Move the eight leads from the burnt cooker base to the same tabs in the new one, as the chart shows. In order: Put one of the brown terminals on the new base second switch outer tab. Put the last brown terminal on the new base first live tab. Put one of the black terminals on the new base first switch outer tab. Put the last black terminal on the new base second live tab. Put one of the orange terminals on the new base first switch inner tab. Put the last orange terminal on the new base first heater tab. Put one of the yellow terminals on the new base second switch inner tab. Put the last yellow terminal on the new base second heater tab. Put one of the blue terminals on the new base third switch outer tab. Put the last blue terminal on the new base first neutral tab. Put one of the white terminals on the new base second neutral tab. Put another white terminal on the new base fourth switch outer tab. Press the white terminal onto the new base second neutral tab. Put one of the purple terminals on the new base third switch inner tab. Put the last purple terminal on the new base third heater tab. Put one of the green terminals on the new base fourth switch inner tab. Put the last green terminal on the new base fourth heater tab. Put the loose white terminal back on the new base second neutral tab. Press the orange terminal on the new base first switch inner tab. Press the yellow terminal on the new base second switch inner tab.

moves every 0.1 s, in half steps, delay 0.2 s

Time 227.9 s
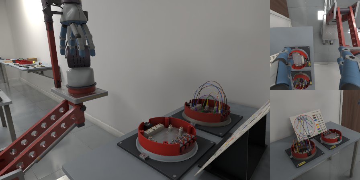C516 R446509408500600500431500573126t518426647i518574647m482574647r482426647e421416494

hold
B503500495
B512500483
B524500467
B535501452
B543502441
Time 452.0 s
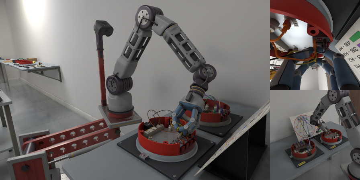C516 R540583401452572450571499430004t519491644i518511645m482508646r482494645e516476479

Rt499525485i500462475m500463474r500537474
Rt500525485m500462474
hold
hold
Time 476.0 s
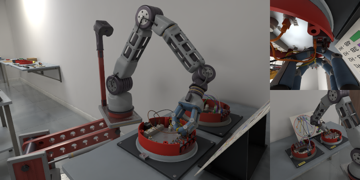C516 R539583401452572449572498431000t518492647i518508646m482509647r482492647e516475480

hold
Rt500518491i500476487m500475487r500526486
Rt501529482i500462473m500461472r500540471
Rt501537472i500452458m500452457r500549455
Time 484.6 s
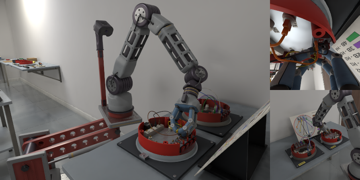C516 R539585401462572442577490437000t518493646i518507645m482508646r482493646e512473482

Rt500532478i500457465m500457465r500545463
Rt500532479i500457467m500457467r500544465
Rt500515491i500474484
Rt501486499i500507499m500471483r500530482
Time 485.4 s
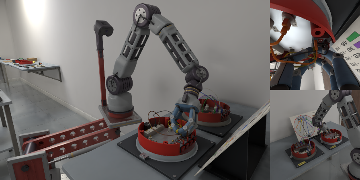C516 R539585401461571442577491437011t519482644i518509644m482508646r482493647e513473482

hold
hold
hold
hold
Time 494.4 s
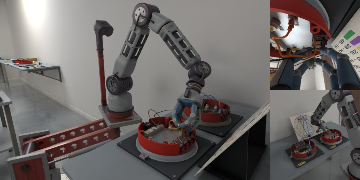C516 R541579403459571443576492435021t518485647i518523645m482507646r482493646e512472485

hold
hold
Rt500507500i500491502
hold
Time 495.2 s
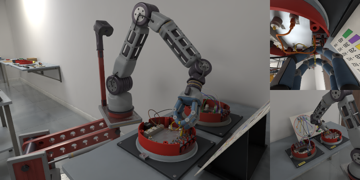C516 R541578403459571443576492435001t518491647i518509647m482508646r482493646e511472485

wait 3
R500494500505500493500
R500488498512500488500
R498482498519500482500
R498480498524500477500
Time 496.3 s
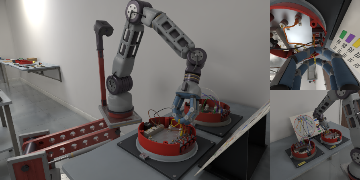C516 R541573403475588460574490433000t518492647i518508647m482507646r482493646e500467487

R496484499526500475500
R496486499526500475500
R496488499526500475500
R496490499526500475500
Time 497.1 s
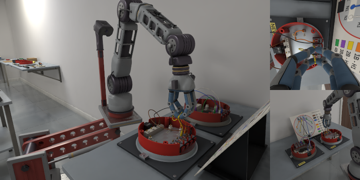C516 R540567404511599498570491429000t518492647i518508647m482507646r482493646e492467481

R495492505526502477500
R495494505526500477500
R495496505528500477500
R495498505528500477500
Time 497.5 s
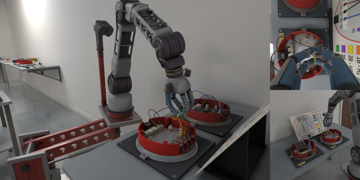C516 R540565406528594518568494427000t518492647i518508647m482507646r482493646e489469474

R495498507528500477500
R493500509528500477500
R495500515527500479500
R492500524523500482500
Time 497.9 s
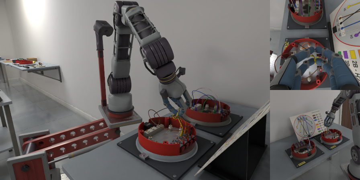C516 R539565408543582537568498426000t518492647i518508647m482507646r482493646e487473465

R489504544518498485500
R485510564510500490500
R486528569506500497500
R487544563
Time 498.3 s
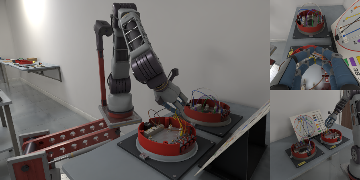C516 R537565415553569549568500427000t518492647i518508647m482507646r482493646e484473465

R491554542
R496550521
R499532506
hold
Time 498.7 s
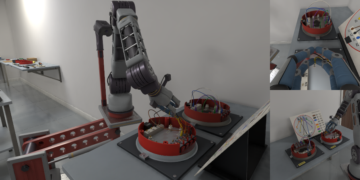C516 R535574427553568550568501426000t518492647i518508647m482507646r482493646e484472466

R500502500
hold
R500502500
R500508502500498500500
R503514504500496500500
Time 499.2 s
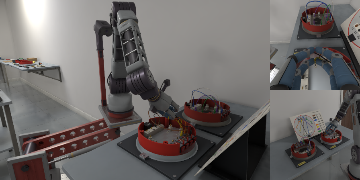C516 R535577427553568550568501427000t518492647i518508647m482507646r482493646e484473466

R505518505500496500500
R505520505500496502500
R507518507500496502500
R510514508
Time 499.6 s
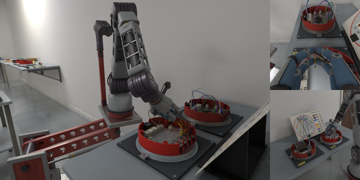C516 R535581428551568552570502429000t518492647i518508647m482507646r482493646e486474464

R507512507
R503510504
R502508502
R502506500
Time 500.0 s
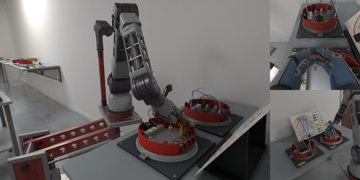C516 R537584429550569552571502429000t518492647i518508647m482507646r482493646e487475463

R502506500
hold
hold
R498502498
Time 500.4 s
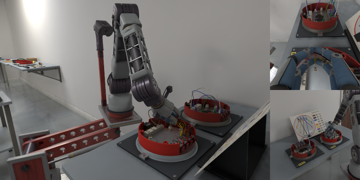C516 R537584429550569552571502429000t518492647i518508647m482507646r482493646e487475462

R496502501
R497502505
hold
hold
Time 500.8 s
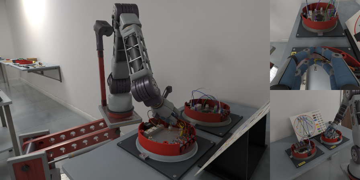C516 R536584429551569552571502429000t518492647i518508647m482508646r482493646e487475462

R500502502498502498500
R500504502495504497500
R500510502497504496500
R501520504
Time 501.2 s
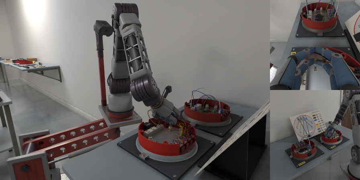C516 R537585430552569550570499428000t518492647i518508647m482507646r482493646e486475463

R501524504
R500526502
R501520504
hold
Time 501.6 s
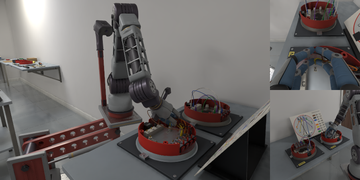C516 R537586430553569550569498428000t518492647i518508647m482508645r482493646e487475462

hold
hold
R500510502
R500502502
R500500502
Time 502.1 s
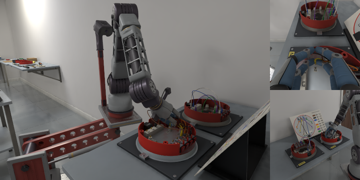C516 R537586430553569549569499428000t518492647i518508647m482508645r482493646e487475462

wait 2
Rm500477486r500524485
Rm500511499r500488500
Rr500489499
Rm500511498r500489498
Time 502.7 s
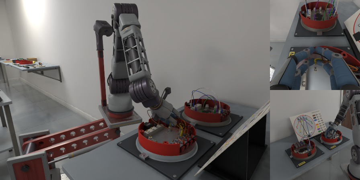C516 R537586430553569550569499428000t518492647i518508647m482509645r482492646e487475462

Rm500509501r500492501
R498500500m500501502r500494503
Rm500497503r500499504
Rr500504503
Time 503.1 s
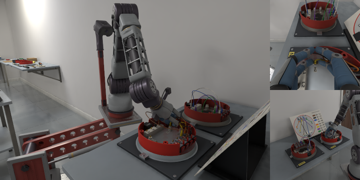C516 R537586430553569550569499428000t518492647i518508647m482519644r482487644e487475462

Rr500507502
Rm500498500r500504501
Rr500499500
Rm500499500r500497499
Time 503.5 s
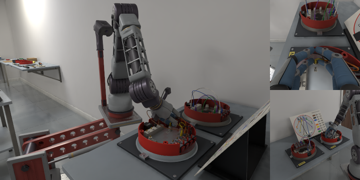C516 R537586430553569550569499428000t518492647i518508647m482515646r482491648e487475462

Rr500493499
hold
hold
hold
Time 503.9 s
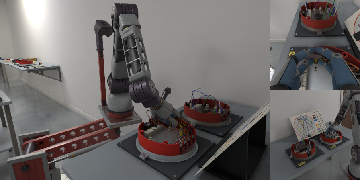C516 R537586430553569550569499428000t518492647i518508647m482515646r482488646e487475462

Rr500493501
Rr500489501
Rr500487501
Rr500485501
Rr500485502
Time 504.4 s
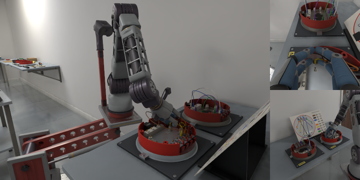C516 R537586430553569550569498428000t518492647i518508647m482514646r482485646e487475462

Rr500486503
hold
Rr500492503
Rr500497502
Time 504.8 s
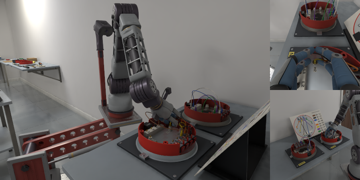C516 R537586429553569550569499428000t518492647i518508647m482514646r482479647e487475462

Rr500502501
R496500501r500505499
R493496497r500508497
R493492495r500508495
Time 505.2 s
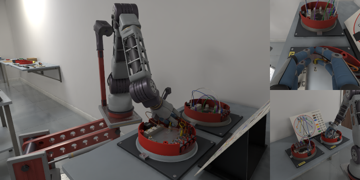C516 R537586430553569550569499428000t518492647i518508647m482514646r482482648e487475462

R493488493r500503497
R493486493r500497500
R493484493r500494502
R493480495
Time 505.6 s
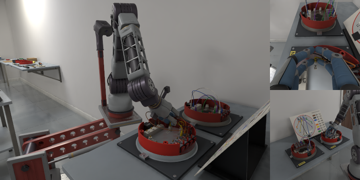C516 R535584428553569550569499428000t518492647i518508647m482514646r482489644e485475463

R495480495
R490478492
R483474485r500499501
R473466474
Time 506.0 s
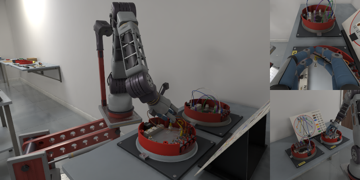C516 R533580427553569550569499428000t518492647i518508647m482514646r482485646e484473465

R466456467
R461446462
R454442459
R457446461
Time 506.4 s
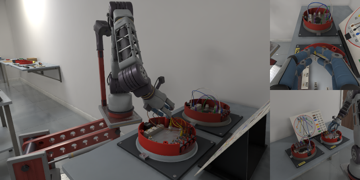C516 R526570420553569549569499428000t518492647i518508647m482514646r482484647e480472466

R464454466
R478472479
R493490493
hold
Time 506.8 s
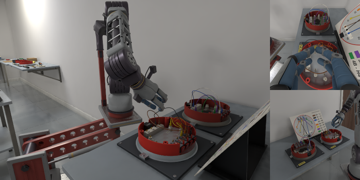C516 R519560413553569550569499428000t518492647i518508647m482514646r482484647e477473465

hold
R504478501498500502500t500503500i500497500m500498500r500503500
R511454506495500507500t500504500i500496500m500496500r500506500
R531444515490500514500
R553450523485500519500m500496500r500506499
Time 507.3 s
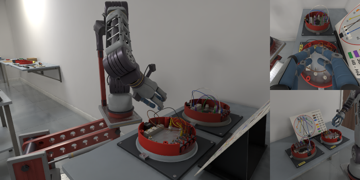C516 R519557413552570549569499428000t518493647i518508647m482513646r482485647e478471468

R573466534480502524500m500496500r500506500
R586484540479502528500m500496500r500505500
R593494543479502528500m500496500r500505500
R593498543477502528500t500503499i500495498m500499500r500502499
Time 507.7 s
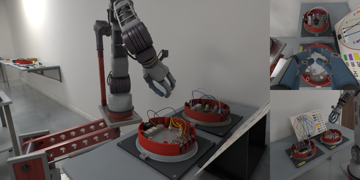C516 R532548419540583539569501427000t518494647i518507648m482509646r482492647e483465482

R593498545477502528500t500505498i500491497m500496498r500505498
R593498543478502526500i500492497
R593498543478502526500m500496498
R593498543477502528500r500504498
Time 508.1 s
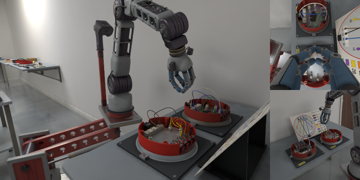C516 R551548428521595523567503426000t518494647i518507648m482507646r482494647e490463492

R595498542476502526500
R595500544476504526500
R593502545476504526500
R593502543476502526500
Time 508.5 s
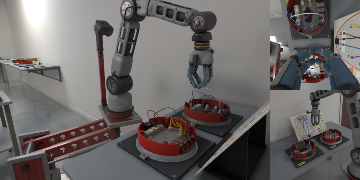C516 R571548437501600505566503425000t519494647i518507648m482507646r482494646e502466494

R593504543476502526500t500504497
R593512543476502526500
R586526540476502526500r500504498
R575544536476502526500t500504498i500494496
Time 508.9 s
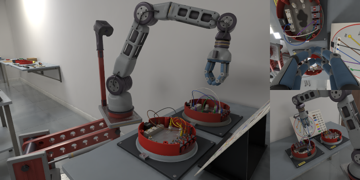C516 R591548447480597487563502423000t518494647i518506648m482507646r482494646e522473495

R560564528476502526500i500494497
R542580519476502525500t500504498
R524588512479502522500
R511584506483500517500i500495497
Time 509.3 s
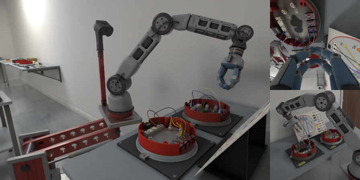C516 R606559453461587470562501421000t518494647i518506647m482507646r482494646e542487498

R502568502490500510500t500503498
R500546500497500505500
R500524500i500495498
R500508500500500500500
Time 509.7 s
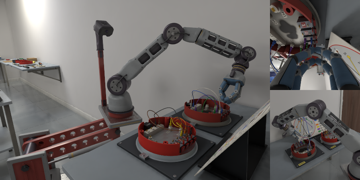C516 R607575454452579461561499421000t518494646i518506646m482507646r482494646e551495499

hold
hold
Rt500492500i500509500
Rt500493500
Ri500507500
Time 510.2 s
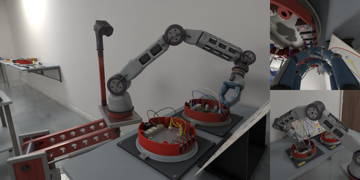C516 R608577454452579461561499421000t518493646i518507646m482507646r482494646e551496499

hold
Rt500500501
hold
Rt500501500
Rt500501500
Rt500501500i500499500
Rt500501500
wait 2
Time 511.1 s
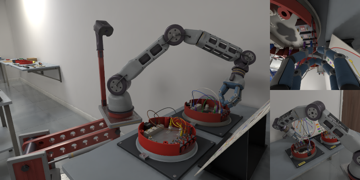C516 R608577454452579461561499421009t518488647i518513646m482507646r482494646e551496499

R496506503
R491512506
R487514508
R487516506
R488518502
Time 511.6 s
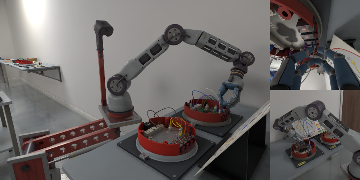C516 R606579455452579461561499421009t518488647i518513646m482507646r482494646e550495499

R489516496
R491516493
R493516493
R495514495
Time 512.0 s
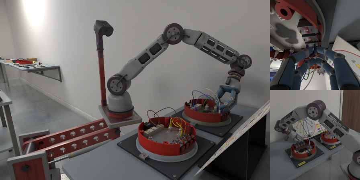C516 R604583455452579461561499421009t518488647i518513646m482507646r482494646e550494499

R497512496
R498508498
hold
hold
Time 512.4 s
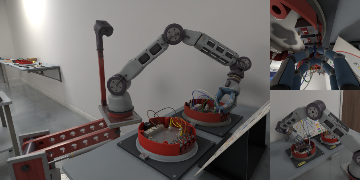C516 R603585454452578461561499421008t518489646i518513646m482506645r482495646e550495498

R498508498
hold
R498508498500500500500m500497499
Rt500499501
